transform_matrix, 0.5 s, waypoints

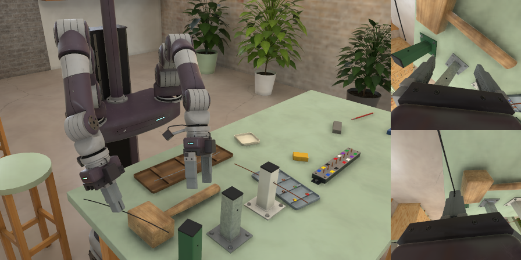R 519 -342 939, 39 10 -91, -26 96 0, 2. L 602 -130 961, 37 -27 -89, -33 86 -39, 94. Base. Camera 1143 -645 1491, -66 61 -45, 67 74 1
right matrix: -0.882 -0.263 0.391 0.519 -0.241 0.965 0.105 -0.342 -0.405 -0.002 -0.914 0.939; gripper: 0.002
left matrix: -0.869 -0.332 0.368 0.602 -0.441 0.857 -0.268 -0.130 -0.226 -0.395 -0.891 0.961; gripper: 0.094
base: 0.000 0.000 0.000

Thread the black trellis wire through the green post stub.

right matrix: -0.881 -0.264 0.394 0.524 -0.242 0.965 0.105 -0.340 -0.407 -0.003 -0.913 0.940; gripper: 0.004
left matrix: -0.869 -0.332 0.367 0.602 -0.441 0.857 -0.268 -0.129 -0.226 -0.395 -0.891 0.961
